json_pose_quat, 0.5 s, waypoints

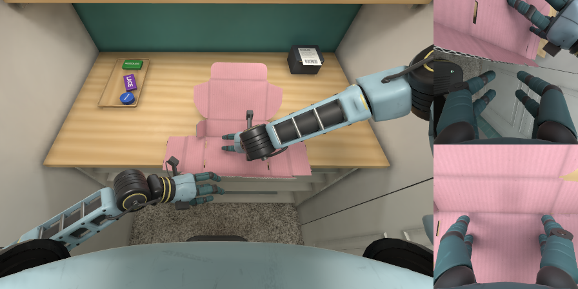R 454 -93 24, 50 0 -86, 0 -100 0, 112, tips 19 -66 131, 19 66 131, -19 67 130, -19 -67 131. L 281 11 58, 20 -76 -62, 15 -60 79, 33, tips 19 26 131, 19 -24 131, -19 -25 131, -19 25 131. Base. Head 0 60. Camera 117 1 586, 51 0 -86, 0 -100 0
{"right": {"position": [0.454, -0.093, 0.024], "rotation": [0.000, -0.965, 0.002, -0.262], "gripper": 0.112, "thumb": [0.019, -0.066, 0.131], "index": [0.019, 0.066, 0.131], "middle": [-0.019, 0.067, 0.130], "ring": [-0.019, -0.067, 0.131]}, "left": {"position": [0.281, 0.011, 0.058], "rotation": [0.432, 0.893, 0.113, 0.059], "gripper": 0.033, "thumb": [0.019, 0.026, 0.131], "index": [0.019, -0.024, 0.131], "middle": [-0.019, -0.025, 0.131], "ring": [-0.019, 0.025, 0.131]}, "base": [0.000, 0.000, 0.000], "head": [-0.001, 1.040]}

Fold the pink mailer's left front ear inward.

{"right": {"position": [0.453, -0.094, 0.017], "rotation": [-0.001, -0.965, 0.000, -0.261], "index": [0.019, 0.065, 0.131], "middle": [-0.019, 0.061, 0.133], "ring": [-0.019, -0.059, 0.134]}, "left": {"position": [0.290, 0.072, 0.049], "rotation": [0.436, 0.894, 0.094, 0.049], "gripper": 0.034, "index": [0.019, -0.025, 0.131], "middle": [-0.019, -0.025, 0.130], "ring": [-0.019, 0.025, 0.132]}}
